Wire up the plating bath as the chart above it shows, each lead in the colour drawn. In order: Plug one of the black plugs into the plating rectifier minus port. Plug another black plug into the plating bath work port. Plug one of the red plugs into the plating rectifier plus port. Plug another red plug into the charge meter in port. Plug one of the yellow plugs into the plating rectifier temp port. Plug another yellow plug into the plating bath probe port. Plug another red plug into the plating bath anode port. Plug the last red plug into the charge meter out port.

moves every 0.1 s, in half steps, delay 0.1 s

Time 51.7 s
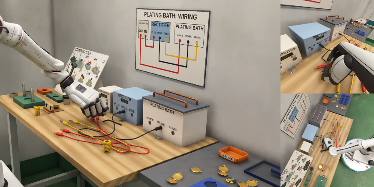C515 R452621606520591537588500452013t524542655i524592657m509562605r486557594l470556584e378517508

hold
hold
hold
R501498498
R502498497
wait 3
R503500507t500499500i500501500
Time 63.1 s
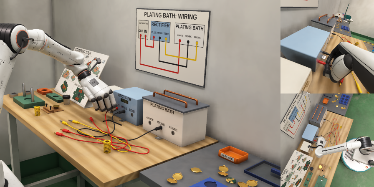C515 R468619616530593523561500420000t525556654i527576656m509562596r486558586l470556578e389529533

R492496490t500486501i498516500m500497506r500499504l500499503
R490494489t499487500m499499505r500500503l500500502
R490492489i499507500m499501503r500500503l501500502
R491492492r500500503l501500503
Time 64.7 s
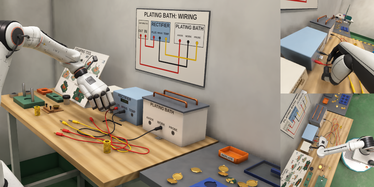C515 R464615613527593524566500425012t524543654i525591656m509561605r486557594l469556584e386524527

R492478486496470507500
R490484482494466506500
R488490481494466506500
R485496479495466504500
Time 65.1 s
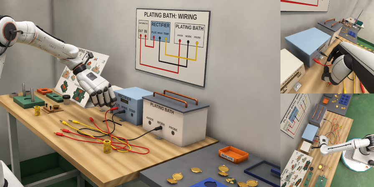C515 R462612610517595525582500442012t524543654i525591656m509561605r486557594l469556584e383520517

R485500479496464502500
R486502477499464502500
R488506478502464501500
R488508478506464499500
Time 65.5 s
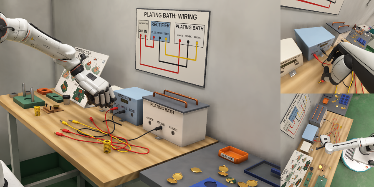C515 R458612606508596526594501467012t524543654i525591656m509561605r486557594l469556584e379517506

R488510481508466498500
R488510481510466499500
R488512481513466498500
R490514482514468500500
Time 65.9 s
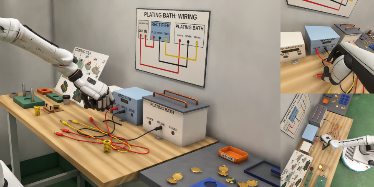C515 R455615603501594533600501493012t524543654i525591656m509561605r486557594l469556584e375515495

R491518485513468501500
R494518487512472500500
R497516489509480501500
R498514492504488500500
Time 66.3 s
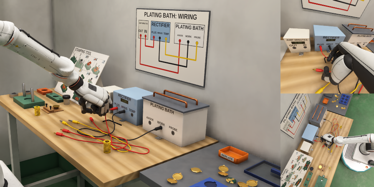C515 R453619600493591540599500516012t524543654i525591656m509561605r486557594l469556584e373515490

R499510494503492499500
R499504497
hold
hold
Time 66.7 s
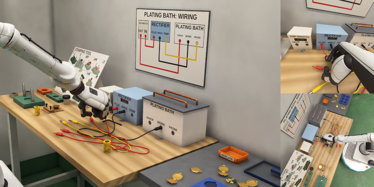C515 R452621600491591541598500521012t524543654i525591656m509561605r486557594l469556584e373515490

hold
R495502504
R490506508500502500500
R485512517
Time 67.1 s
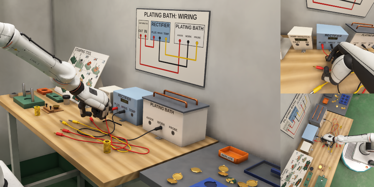C515 R451622601491591541598500521012t524543654i525591656m509561605r486557594l469556584e373515490

R481516523500504500500
R482520522
R486522515
R492522509
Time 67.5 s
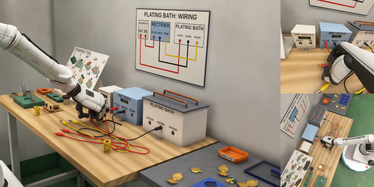C515 R448626606492591541598500519012t524543654i525591656m509561605r486557594l469556584e375515494

R496520507t500502500i500498500
R498516503502502501500t500504500i500495500
R498510499
R499502497500500500500t500503500i500495500
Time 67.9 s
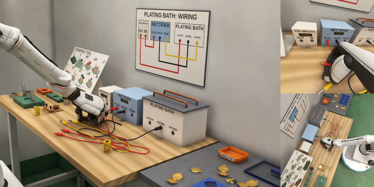C515 R447629607492590542598500518007t524546654i525587656m509561605r486557594l469556584e377515497

Ri500496500
Rt500502500i501496500
Rt500503501i501496501
R501500498i501496501
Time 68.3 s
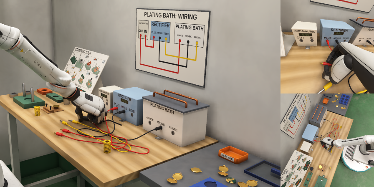C515 R447630607492591542598500518003t525548654i526583656m509561605r486557594l469556584e377515497

Rt500503500i500496500
R501500498t499504500i500495500
Rt499500500i499499500
Rt500509496i501491495m500500498r500500498l501500498
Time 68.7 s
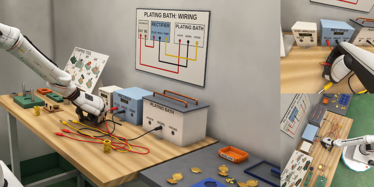C515 R447629607492591542598500518000t525551655i526580657m509561605r486557594l469556584e377515497

Rt502518491i504482489m500499495r500500496l501501496
Rt503525487i505476485r500500496
R500498500t503524487m500500495r500500496l501501496
Rm500500495r500500496l501501497
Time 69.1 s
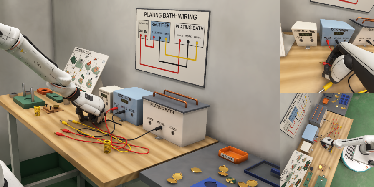C515 R447630607492591541598500518000t525552654i526578656m509561600r486557589l470557580e377515497

Rt502522488i504479488r500500496l501501497
R499492497500502500500t501518491i503483491m500500496r500501496l500501497
R498484499500504500500t501514493i502487493m500500496r500501496l500501497
R499474502497512501500t501512494i502489494m500500496r499501496l500501497
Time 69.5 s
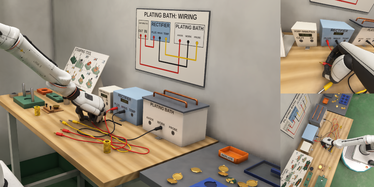C515 R447628607493591542599500517000t525552655i527577656m509561594r486558584l470558576e376515496

R501468503496518500500i502489494m500500496r499501496l500501497
R499464506491524499500t501514494i502488494m500501497l500501497
R497464508490530501500t501516492i502485492m500502498r500502498l500501498
R498466515490534501500t502519490i503483490m500502498
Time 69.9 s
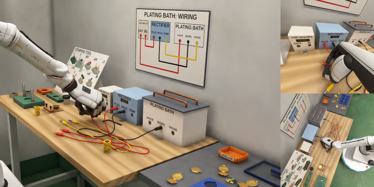C515 R447621608500593538600501499000t525552655i526578657m509562590r486559580l469559572e375515496

R498470518487534502500t502521489i504481488m500502499r500502499
R497474524489534503500t503523487i505479486r499502499
R499478528492534502500t503525486i504477485
R500482531494534501500
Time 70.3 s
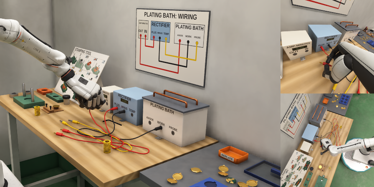C515 R447615612508595530596501472000t525552655i526578657m509564589r485561579l469560572e378517507

R500486535497536501500i505477485
R500490538500536500500
R500496538501536498500
R502502534504534498500
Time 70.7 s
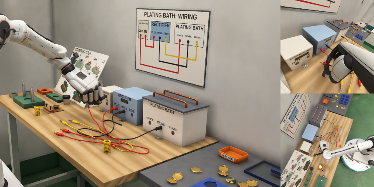C515 R448613620516595526585501447000t525552655i526578657m509564589r485561579l469560572e381521522

R502508534505534496500
R504514531506534494500
R505518526506532494500
R506518520503526495500
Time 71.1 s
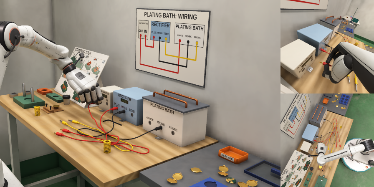C515 R449616627526593525568500427000t525552655i526578657m509564589r485561579l469560572e383529536

R506520518502520497500
R505516510501512498500
R504510505
Rt503523487i505478486
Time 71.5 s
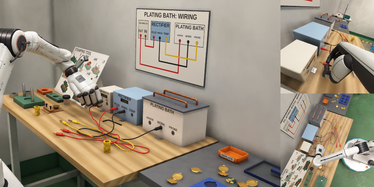C515 R450619630530593522561500420000t525552655i526578657m509564589r485561579l469560572e384534542

R499498497502500501500t502519490i504482489m500501498r500501498l500500499
R499498497t501515493i503486492m500501497l500501498
Rt500512494i502488494m500501498l500500499
R501498498t501512494m500500501
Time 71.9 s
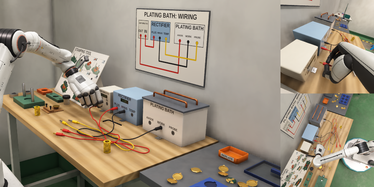C515 R450620630529593523560500420000t524552655i526578657m509565587r486562578l468561571e385534542

R510498504501504498500r500500501l501499501
R517498511502508497500
R518498513501506498500
R515498509
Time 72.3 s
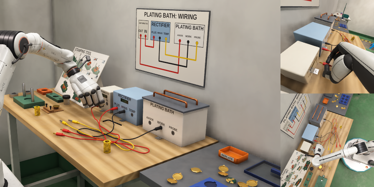C515 R453620632531592522557500418000t524552655i526578657m509565588r486561579l468560571e386537545

R512498507
R510498506
R510496506
R513498506
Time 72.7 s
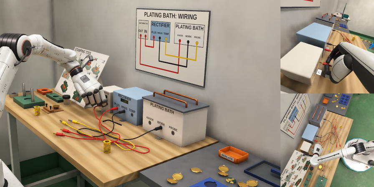C515 R456619634531592522557500418000t524552655i526578657m509565588r486561579l469560571e387539547

hold
R503498502t502513494i503487492m500499501l501500501
Rt502515492i503484490
Rt503518491i504482489
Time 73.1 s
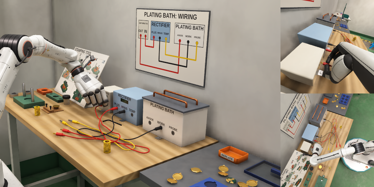C515 R457620635531592522557500418000t525552655i529578657m509564589r486561579l469560572e388539548

Rt502520489i501480487
R498496499t504522488i500478485
Rt505525486i504476483
Rt505522488i504478485
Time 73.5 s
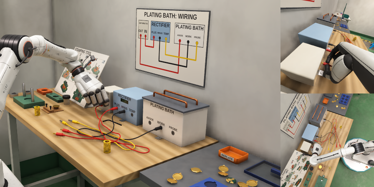C515 R457620635531592522557500418000t523552655i526578657m509564589r486562579l469560572e388540548

Rt505524486i505476483
hold
R504498498
R504498500t504520490i504480488
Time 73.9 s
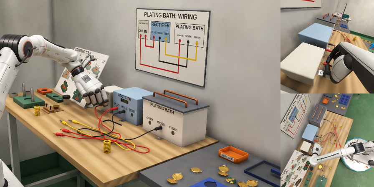C515 R457620635531592522558500418000t523552655i526578657m509564589r486562579l469560572e388540548

Rt502508497i502492496
Rt500499500i499500500
R499498494t500498500i499501500
R492500490t500498500i499502500
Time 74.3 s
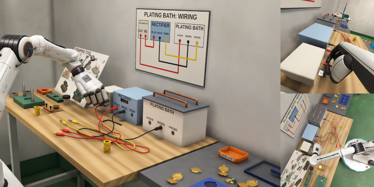C515 R457619635532592522557500418000t522551655i526579658m509564589r486562579l469560572e388539548

R485502486t501498500i500503500
R480500483t502504499i501496498m500498516r500496515l501496512
R482500484t503511496i502489495m500498513r500496511l501496510
R487498490t503515494i503485493m500500504r500499504l501499503
